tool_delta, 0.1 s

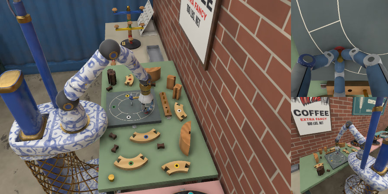R -12 1021 1014, 1 100 0, 39 0 92, 6, tips 0 -10 146, 10 6 146, -10 6 146. Base. Camera 1068, -1 67 74, 100 2 0

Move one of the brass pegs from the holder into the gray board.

R500500505500500500494t500510495i488492492m512494493 B500500500
